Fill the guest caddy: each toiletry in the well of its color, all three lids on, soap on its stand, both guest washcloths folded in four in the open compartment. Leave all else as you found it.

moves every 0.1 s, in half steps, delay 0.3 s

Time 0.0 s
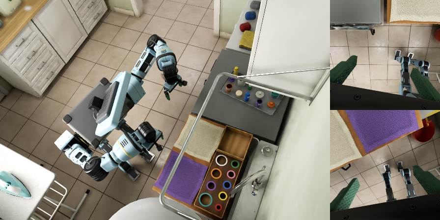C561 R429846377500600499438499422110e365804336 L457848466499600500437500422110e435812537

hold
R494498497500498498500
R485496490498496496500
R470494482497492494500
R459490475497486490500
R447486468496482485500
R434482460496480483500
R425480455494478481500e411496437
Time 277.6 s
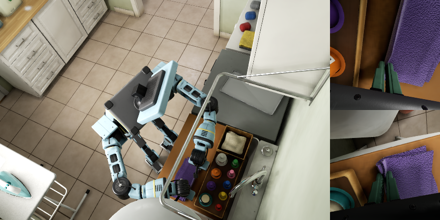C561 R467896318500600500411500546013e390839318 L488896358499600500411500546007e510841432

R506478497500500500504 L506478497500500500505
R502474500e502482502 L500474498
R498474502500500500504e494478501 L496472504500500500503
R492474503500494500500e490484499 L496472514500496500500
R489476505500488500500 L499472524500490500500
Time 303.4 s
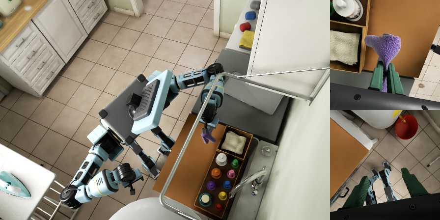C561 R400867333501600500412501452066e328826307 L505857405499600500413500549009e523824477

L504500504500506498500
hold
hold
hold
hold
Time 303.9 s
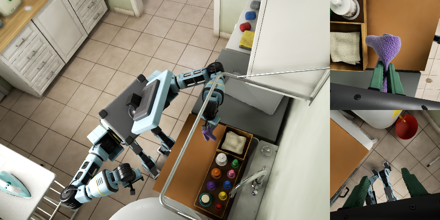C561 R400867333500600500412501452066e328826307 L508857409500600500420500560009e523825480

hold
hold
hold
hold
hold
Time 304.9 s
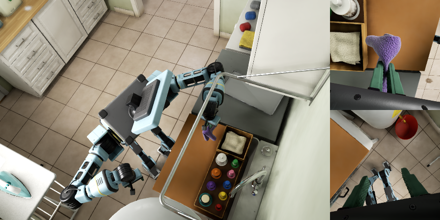C561 R400867333500600500412500452066e328826307 L508857409500600500420500559009e523825480

hold
L504498502500506502500
L509498507500510502500
L517500510500514500500
L523502513500520498500
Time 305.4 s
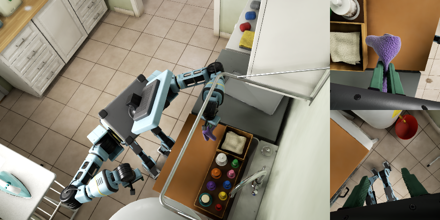C561 R400867333500600500412500452066e328826307 L508857409500600500420500560009e523825480

L530500518500526500500
L534500520500530500500
L538500522500532500500e497500530
L540500523500534498500e493488527
L540500523500536498500e495496526
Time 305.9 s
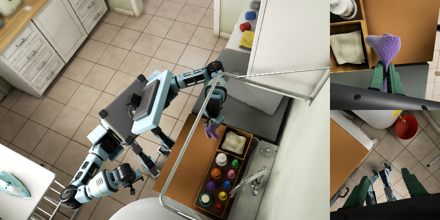C561 R400867333501600500412501452066e328826307 L514857412499600500432499573009e523827484

L540500523500536500500e498506522
L540500523500534500500
L540500523500534498500
L540500523500536498500
L540502523500536500500
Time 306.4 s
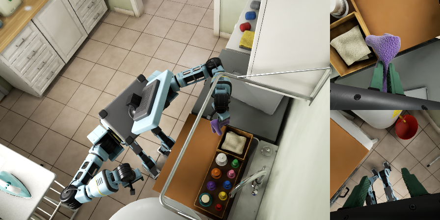C561 R399867333501600500412501452066e328826307 L523857418499600500456500590009e522827491

L538502520500534500500
L538502516500534500500
L537504514500536498500
L535506512500534498500
L537508510502530498500
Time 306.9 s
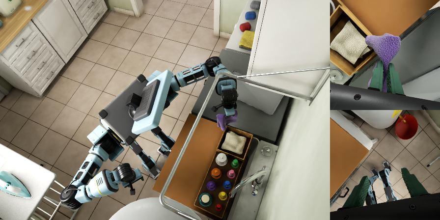C561 R400867333501600500412500452066e328826307 L535857425500600500489500599009e522830495

L539512510506528499500
L543514507508526497500
L546518503508524497500e504498482
L545520497508524497500e504498478
L541522495508524497500e505498476
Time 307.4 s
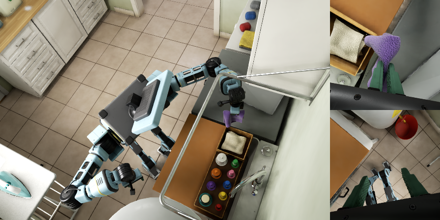C561 R400867333501600500412500452066e328826307 L546860428501600503518497598009e522832495

L535522490510524497500
L528522487511522495500
L516522480509516495500e503494472
L509520475511510495500e502486466
L497518470511506493500e502486462
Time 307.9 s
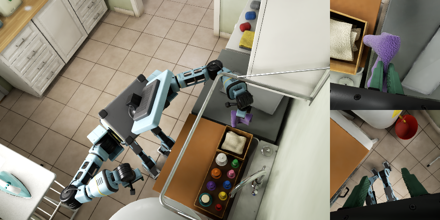C561 R400867333500600500412500452066e328826307 L556865427504599510537489592009e524831489

L488518464511502493500
L482518462511500493500e501492456
L482518462513500495500e497486455
L482516464511500495500e497488455
L480516464509500495500
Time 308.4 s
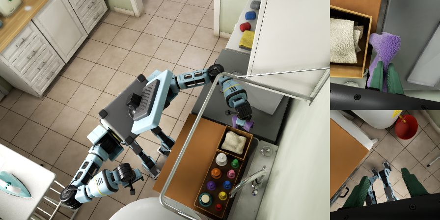C561 R400867333500600500412500452066e328826307 L557871418510597520544477587009e524829480

L480516464
L482514464
L482514462498500502500
L480514462
L484512468
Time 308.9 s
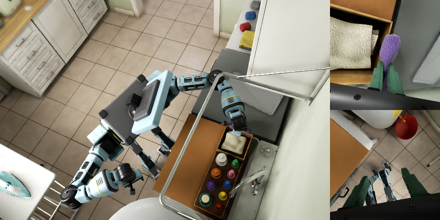C561 R400867333500600500412500452066e328826307 L552875409514595528542469585009e524828468

L487508476
L493504487
hold
hold
hold
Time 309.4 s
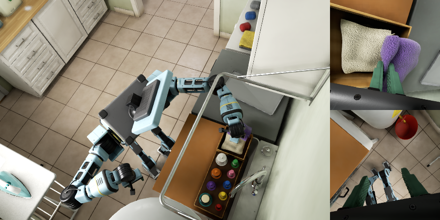C561 R400867333500600500412500452066e328826307 L548878400513596527543470585009e523829461

hold
hold
L500500502
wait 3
L495502491498500502500
L490506483
L485510474496502502500e496496483
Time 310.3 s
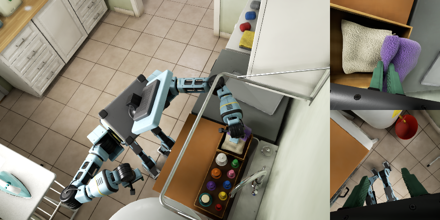C561 R400867333500600500412500452066e328826307 L548879400513596526543471586009e523830460

L483512472496502502500e496496485
L483510472496500504500e498508484
L485512472494500503500e497506488
L488518479494500503500e499506492
L488514481494500503500e500512496
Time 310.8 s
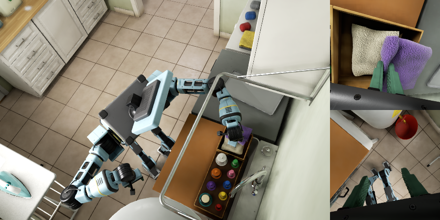C561 R400867333501600500412501452066e328827307 L544880394512597523543474586009e523830457

L490510481492500503500e500508496
L492514483492500503500
L494514485492500503500
L493514487494500503500
hold
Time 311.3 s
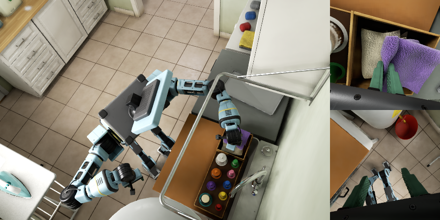C561 R400867333500600500412500452066e328826307 L541884388509598518544480588009e522832455

hold
hold
hold
hold
hold
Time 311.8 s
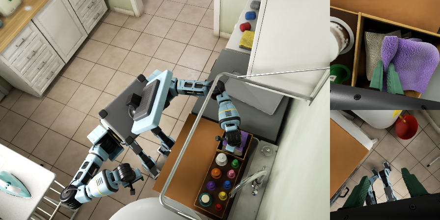C561 R400867333501600500412501452066e328826307 L540886386507599515544484588009e522833454

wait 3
L500500498
L498496496498500502500
L495492491496500504500
L495492489494500503500
L495496489
L497500492496500502500
L497502492494502503500
